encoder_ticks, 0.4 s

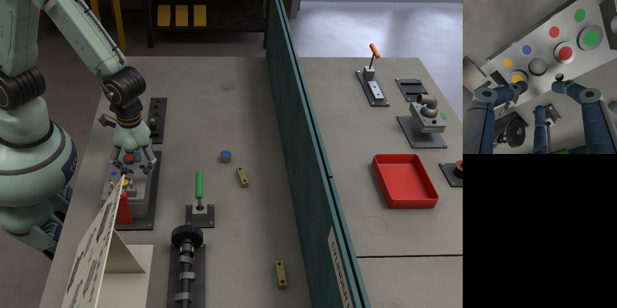R joints 33 9 120 5 45 -65, 319 -214 134, -1 -1 -100, 88 47 -1, 44, tips 0 -30 146, 25 15 147, -26 15 146. Torso joints 285. Base. Camera 499 -1082 977, 6 73 -68, 100 -6 3
2425,2147,3419,2101,2558,1314,44,0,-30,146,25,15,147,-26,15,146,285,0,0,2048

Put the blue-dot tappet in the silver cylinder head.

2296,2214,3308,2083,2595,1629,45,0,-30,146,26,15,146,-26,15,146,285,0,0,2048
